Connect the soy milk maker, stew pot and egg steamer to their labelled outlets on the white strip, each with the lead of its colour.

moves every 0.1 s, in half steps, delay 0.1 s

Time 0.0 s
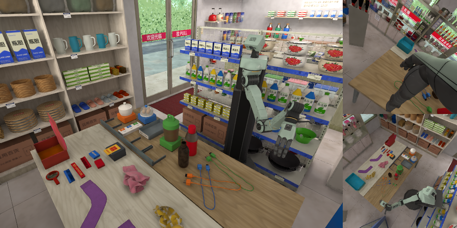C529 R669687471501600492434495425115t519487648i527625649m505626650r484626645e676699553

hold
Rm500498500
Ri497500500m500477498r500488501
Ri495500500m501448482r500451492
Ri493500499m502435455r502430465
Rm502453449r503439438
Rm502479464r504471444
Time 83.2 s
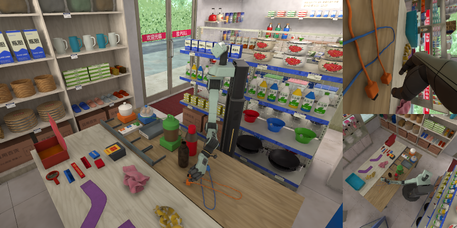C529 R527741470429571502497500400030t520522648i520591650m508552589r487548580e581722580

R496532494
R495558487
R497554488
R499534488
R498512486
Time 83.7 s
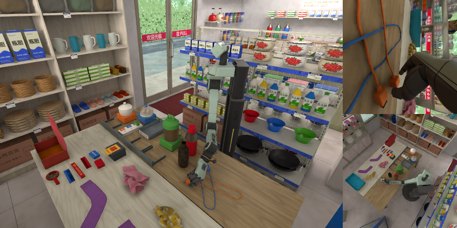C529 R526751468429571503497501400030t520522648i520591650m508552589r487548580e581721580

R497496483
R497488479
R496484476
R496482476
R496484476
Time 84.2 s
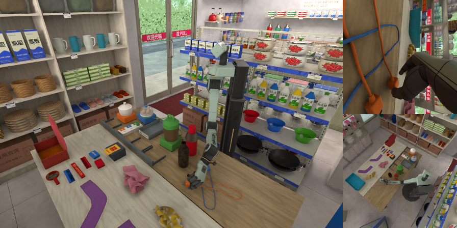C529 R525749462429571503497501400030t520522648i520591650m508552589r487548580e580716575

R497488479
R497490483
R502488505
R505488527
R504494524
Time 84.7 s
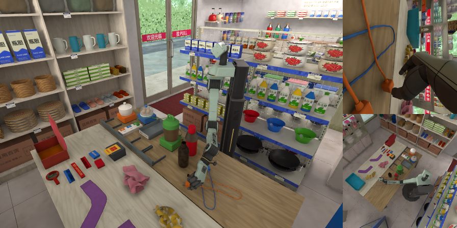C529 R525746460429571502497500400030t520522648i520591650m508552589r487548580e579712572

R500496509
hold
hold
hold
R499506506487504500500
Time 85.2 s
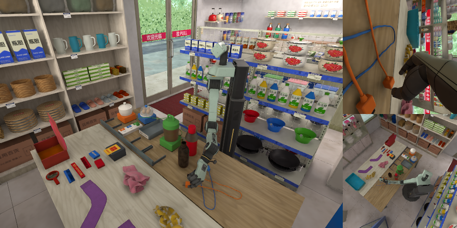C529 R525745462429571502497500400030t520522648i520591650m508552589r487548580e579715574

R498514510475508502500
R497518512473510501500
R496516509475510502500
R497522505486506502500
R501526503
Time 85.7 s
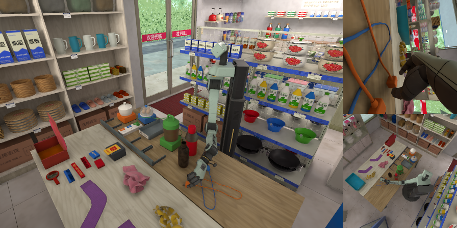C529 R524749464429570493490480403030t520522648i520591650m508552589r487548580e581723581

R500522500
R500514500
R500506500
hold
hold
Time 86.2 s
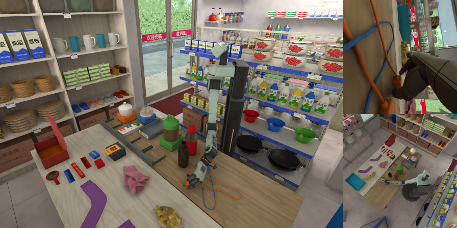C529 R525753464428569493489479403030t519522648i520591650m508552589r487548580e581723582

Rt501501500i500499500
Rt501505500i500496500
hold
Ri500496500
Rt500503500i500496500
Rt500503500
Ri500496500
Rt500503500i500496500
Rt500503500
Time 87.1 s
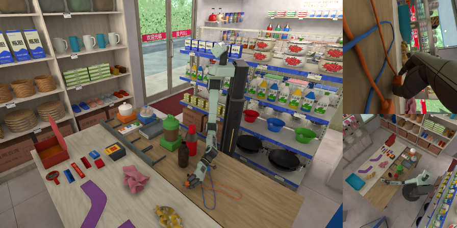C529 R524753464428569493489480403020t519529648i520584650m508552589r487548580e581724582

Rt500503500i500496500
Rt500503500i500496500
Rt500503500i500496500
Rt500503499i500496499
Rt501513497i502487497m500500497r500500497
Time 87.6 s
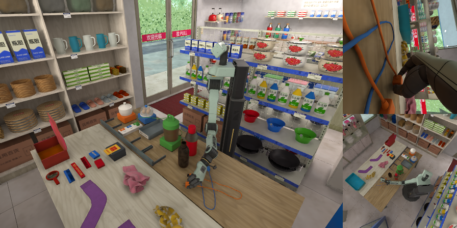C529 R524753464428569493490479403016t520531649i520580650m508552589r487548580e581724582

Rt502523493i504478493m500500496r500500496
Rt502525492i504476492
Rt502526492i504476492m500500496r500500496
Rm500500496
Rm500500496r500500497
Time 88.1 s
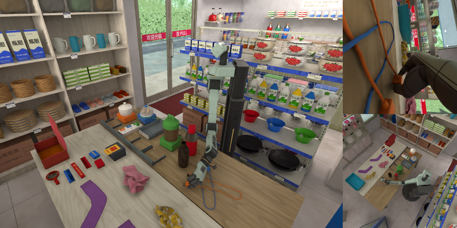C529 R524753464428569493490479403013t520533648i521578650m508552584r487548575e581724582

Rm500500496r500501497
hold
R504496502t503525492m500500496r500501497
R518472508508496502500
R537448515516490503500m500501497r500501497
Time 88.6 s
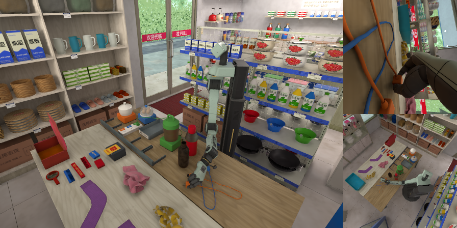C529 R525753464428569494490481402013t520533648i521579650m508552578r487550570e581724582

R554448521524488505500
R565462526531486505500
R569472528532484506500m500501499r500502499
R571480528534484507500
R571486528534484507500
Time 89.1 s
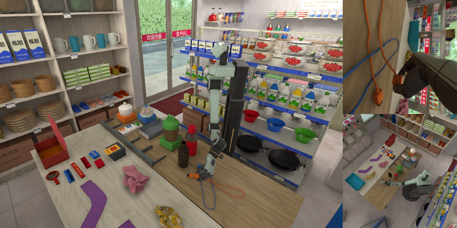C529 R541741471425566500504506400014t520533648i521579650m508554576r487551568e587724582

R571486528534486507500
R571492528534486507500
R571494527532484506500
R571498528533484504500
R570500530535486505500
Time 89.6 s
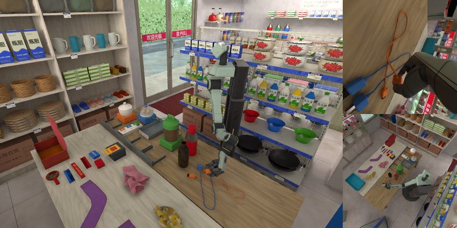C529 R561739479420559508518536409014t520533648i521579650m508554575r487552567e595722580

R571504528534486507500
R572506529534486507500
R572512529532484506500
R571516528532484506500
R564522528531486505500
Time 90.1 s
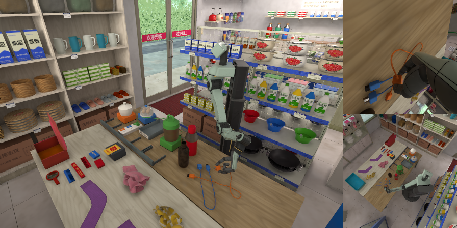C529 R580741487415550513527564428014t520533648i521579650m508554575r487552567e605720578

R557526524527488504500
R540534519521492503500
R524534511513496501500
R511522505
hold
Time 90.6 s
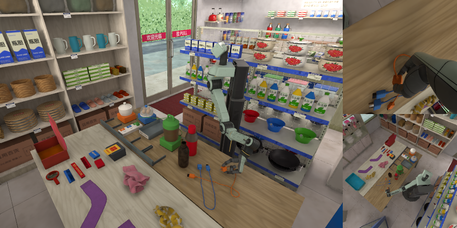C529 R592748492412544514530578445014t520533648i521579650m508554575r487552567e612718577

Rt504525493
hold
Rt503519495i502481495
R500498500t500506498i501494498
R501496498t498500500i501500500
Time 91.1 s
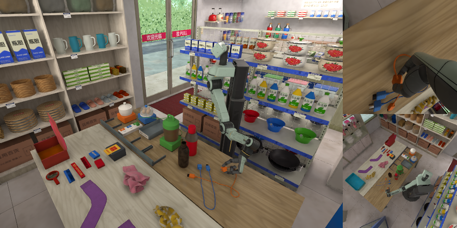C529 R592749492412545515530577444014t522533648i521579650m508554575r487552567e612718577

R503494493t498499500i501500500
R508492488t499499500i500501500
R509490486
R509488486498500499500t499498499i499502499
R505480489490500493500t500493500i499507500m500499504r500498503
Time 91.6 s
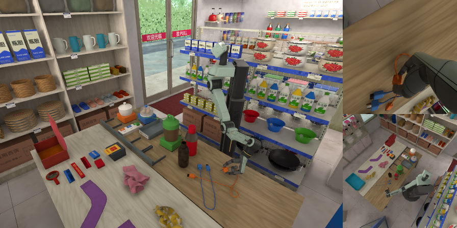C529 R593747489412545515530577444018t520531648i521581650m508554575r487552567e613715575

R504474491479500488500t499492500i498509500m500498508r500497507
R503482499472500485500m500499510r500497508
R500494509468500483500i499502500m500499508r500498508
R499498511468500483500m500500506
R499500511468500483500m500500503r500500503
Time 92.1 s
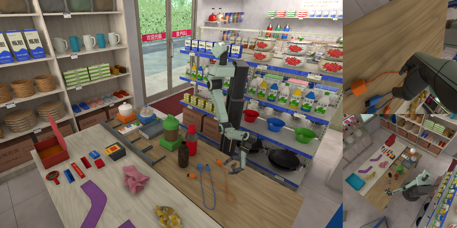C529 R595743488419558502539558428029t519523648i519590650m508552586r487548577e610722581

R498500510468500483500m500501502r500500502
R498500510470500484500
R499502511470500484500m500500501
R499502511467500485500
R499502513467500485500
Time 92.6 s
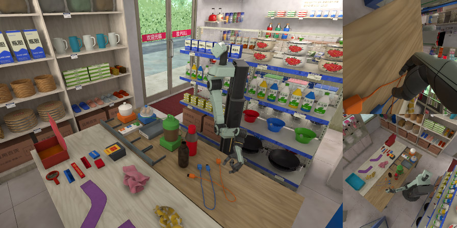C529 R595744490429569483546526415029t519523648i519590650m508552589r487548580e605734595

R499502513468500483500
R498502510468500483500
R498502508472500485500
R499502506483500490500
hold
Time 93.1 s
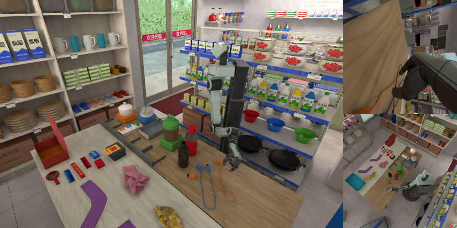C529 R595744492440571463548494412029t519523648i519590650m508552589r487548580e600743612

hold
hold
R493488521504488500500t500499500i500501500
R483478541510478498500
R481478546514472498500
